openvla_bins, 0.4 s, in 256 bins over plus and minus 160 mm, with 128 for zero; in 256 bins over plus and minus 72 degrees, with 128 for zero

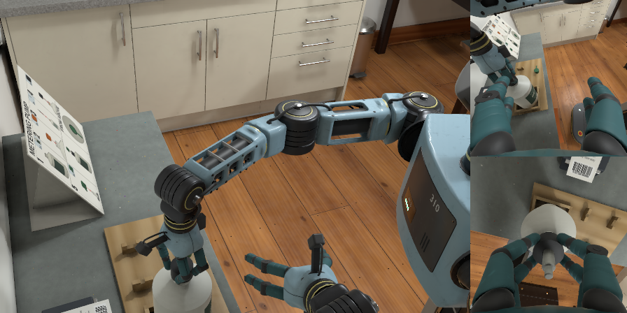R -107 222 1039, -6 75 65, -61 -55 58, 23, tips 19 -20 130, 19 20 130, -19 22 130, -19 -22 130. L 90 191 901, -27 -13 95, 96 -1 28, 112, tips 19 66 131, 19 -66 131, -19 -66 131, -19 66 131. Base. Camera 1092, 6 -75 -66

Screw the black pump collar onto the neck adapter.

128 129 129 124 187 180 20 128 128 128 129 128 128 128 129 128 128 127 128 128 128 128 128 128 128 255 128 128 128 128 128 128 128 128 128 128 128 128 128 128 128
